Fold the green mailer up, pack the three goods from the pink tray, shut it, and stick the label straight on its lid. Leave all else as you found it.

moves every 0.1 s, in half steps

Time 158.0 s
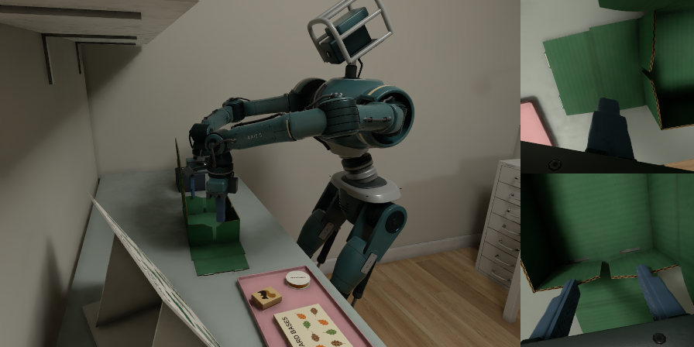C518 R450618549500600500405500470063e471554620 L472609475499600501510499600000e541534453

L515526404497470497500e528508478
L515536398500474497500e526514480
L514540403501478499500e523520483
L506530438500488500500
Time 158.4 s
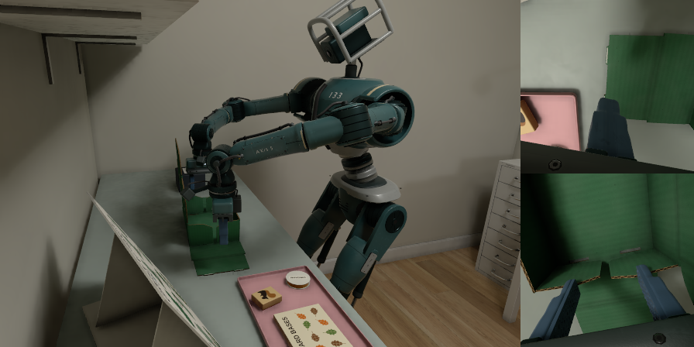C518 R450618549500600500405500470063e471553620 L476616454500600500488500599000e547537448

L499512479
hold
hold
hold
hold
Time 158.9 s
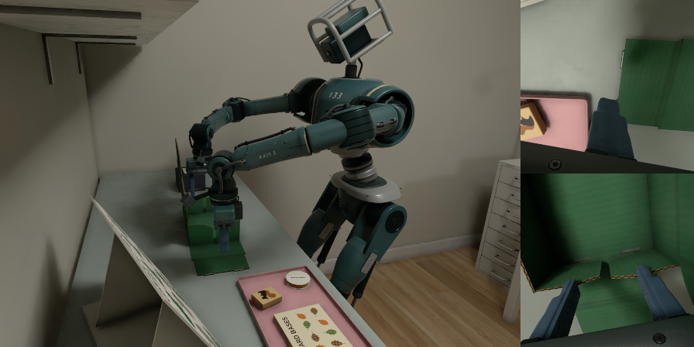C518 R450618549500600500405500470063e471554620 L477617451500600500487500599000e548538448

L493506501
L492506500
hold
hold
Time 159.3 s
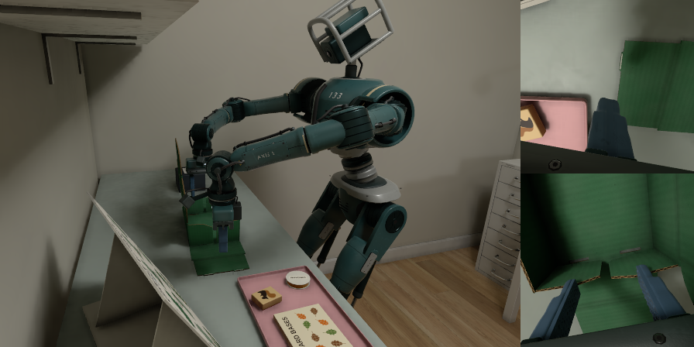C518 R450618549500600500405500470063e471554620 L476617451500600500487500599000e547538448

L493544499501504499500
L487580498500508497500
L487584498500510497500
L490564498501510499500
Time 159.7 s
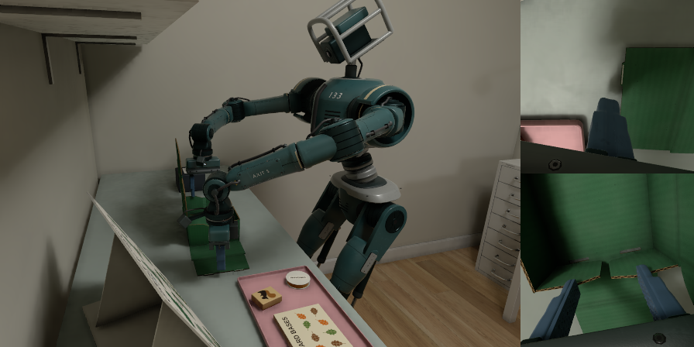C518 R450618549500600500405500470063e471554620 L474631451501600501493500600000e543545451

L493544499
L493530501
L491516508
L493506513
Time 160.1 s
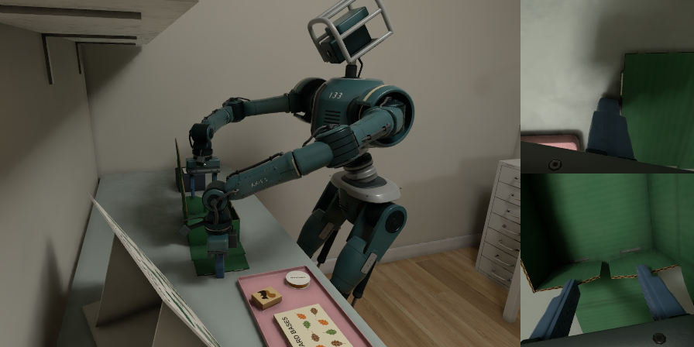C518 R450618549500600500405500470063e471554620 L474636452501600500494500600000e541550453

L493506518
L493506518
L494502517500502500500e494490503
L493500515500502506500
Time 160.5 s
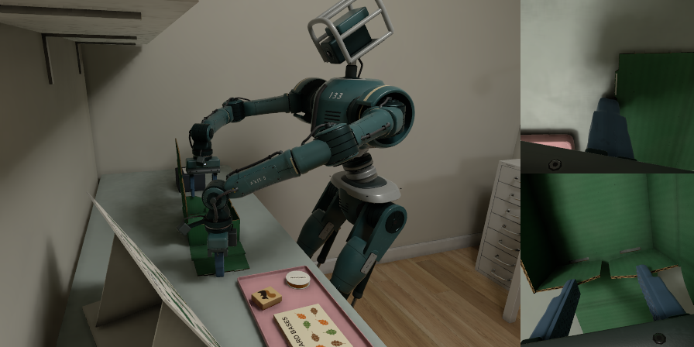C518 R450618549500600500405500470063e471554620 L474636453501600498495502600000e541549453

L493496513497502523500
L494494508491500540500
L496494507488500548500
L496494507490498547500
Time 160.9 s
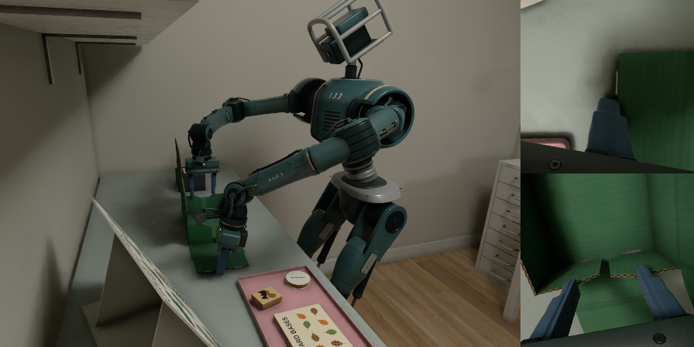C518 R449618549500600500405500470063e471554620 L473634454472596490493508599000e550544446

L496492510501490533500
L496492510513480518500
L496492510518474513500
L497492511517476511500
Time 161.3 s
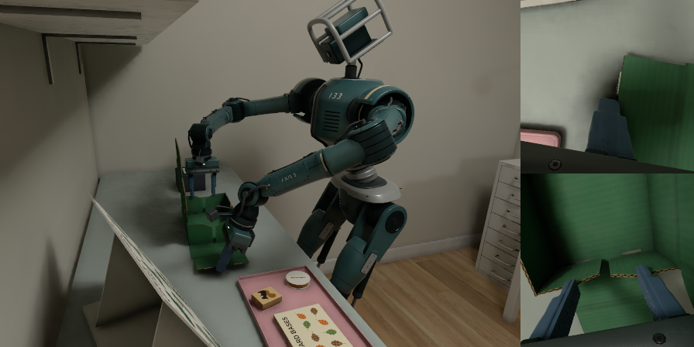C518 R449618549500600500405500470063e471554620 L473632455460591492477499597000e557544442

L497496508511486509500e507496496
Re501506496 L496500507506496503500e501494499
hold
L497502506
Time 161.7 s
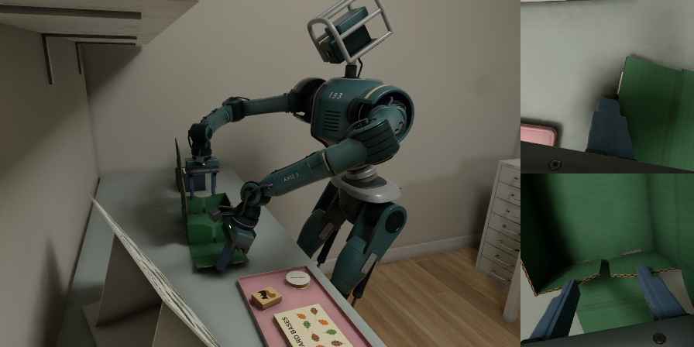C518 R449618549500600500404500470063e471553620 L473631455458590493473495596000e559544442

L497502506504500501500
L497494511517500506500
L496482516531500512500
L494472520532500513500
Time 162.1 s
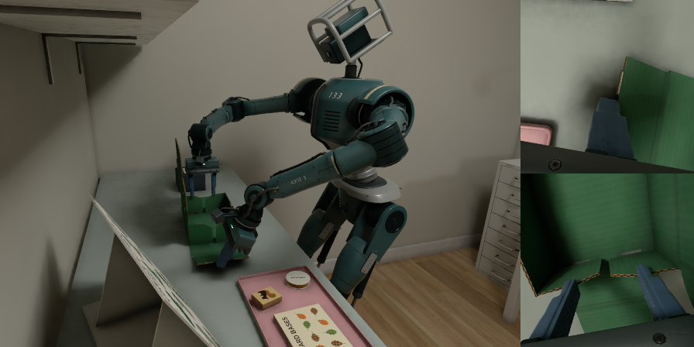C518 R449618549500600500405500470063e471553620 L473629456453588505473480594000e563545440

L491468523528500512500
L491466525525500509500
L491464528524500507500
L490464532520502506500
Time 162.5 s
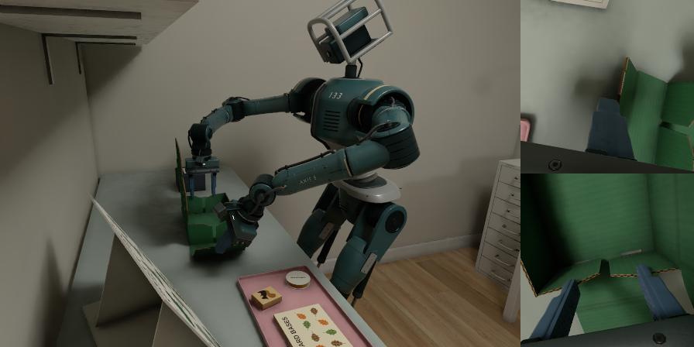C518 R449618549500600500405500470063e471553620 L472620461447583519474462589000e568545438

L490464532516502504513
L491468528511500503500
L491472525510500502523e501486499
L490478521
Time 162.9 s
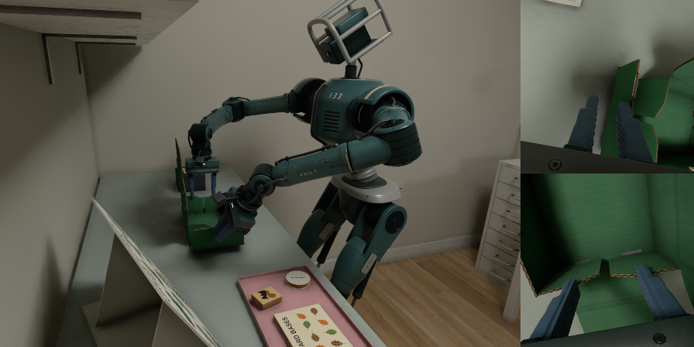C518 R449618549500600500405500470063e471553620 L470613466445580526476455586025e569543438

L489480520503500500519
L487486521
L486496522503500500519
L483504522504500501500
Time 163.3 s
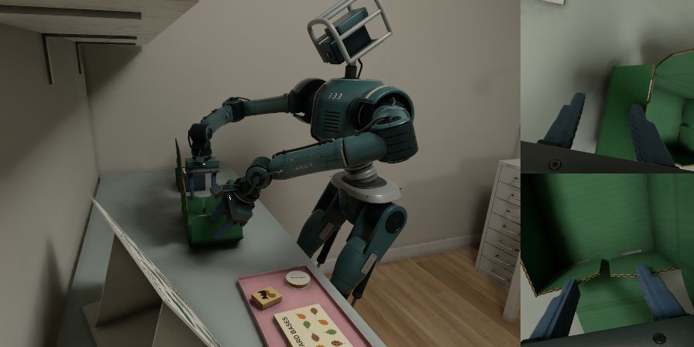C518 R449618549500600500405500470063e471553620 L468610471445579528476453585052e568542439

L481508524507500501518
L481514530507500501500
L481518535508500503514
L481520547511500503500
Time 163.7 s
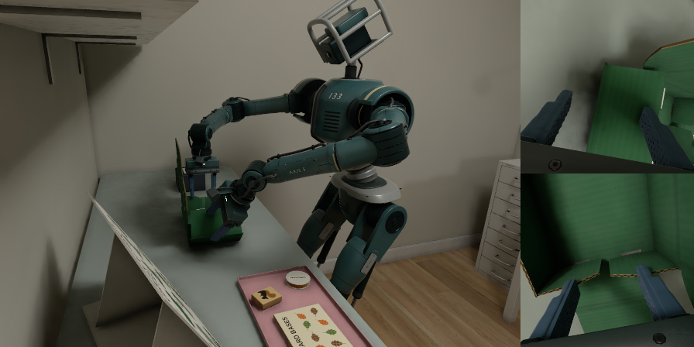C518 R449618549500600500405500470063e471553620 L465613478443576533477448582075e564544440

L481522552511498503497
L481518552508500503500
L484514544504500501486e470498512
L486510539499500499500
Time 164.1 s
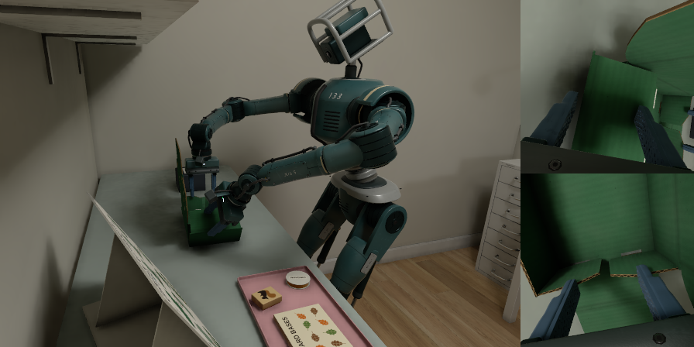C518 R449618549500600500405500470063e471553620 L462616489442573536478443579061e558546442

L487510535494500497488
L488516531489500494500
L490522527482500493494
L494526517468500490500
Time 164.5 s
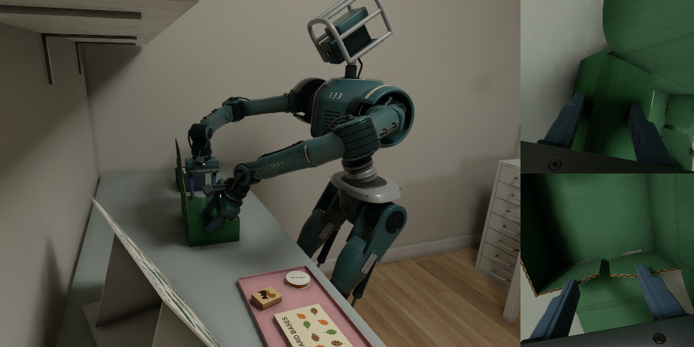C518 R449618549500600500405500470063e471553620 L460618496445578528476453585047e550543446

L496530507459500487497
L496534501455500488500
L494540497453498490500
L493544496452498491500e440498553
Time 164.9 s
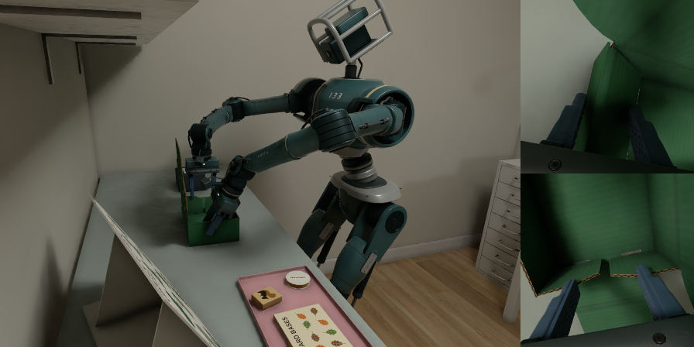C518 R449618549500600500405500470063e471553620 L459625497451587499473486595045e539541454

L492544494453498493487
L492528491466500497500
L494512489477500500483
L497506486486500500500
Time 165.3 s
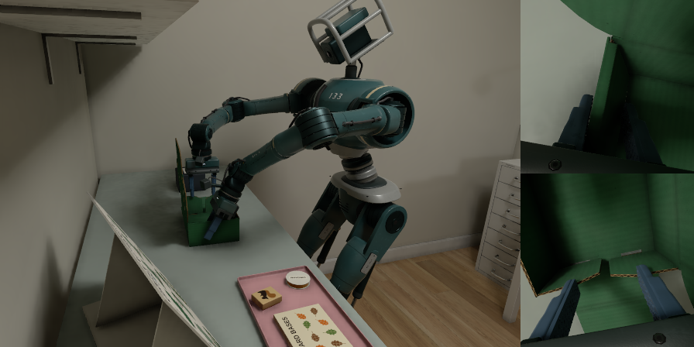C518 R449618549500600500404500470063e471553620 L459629495452585480473507596031e530541462

L497506480487500501490
L499506476484498501490
L500506475483496500490
L499506476492496500490
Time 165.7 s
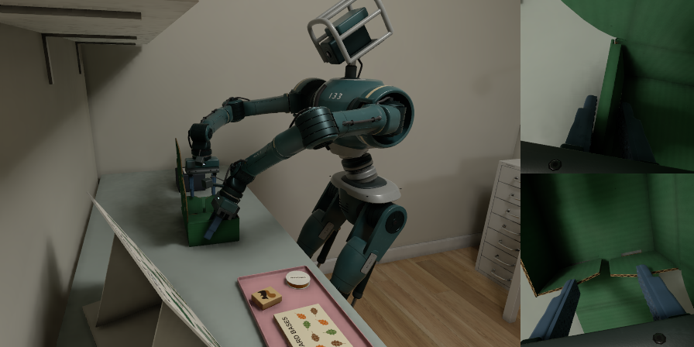C518 R449618549500600499404500470063e471553620 L459629494450583477474511596022e531541462

L499506482501498501490
L497504486508498503490
L497502489510496502492
L497498491511498503494
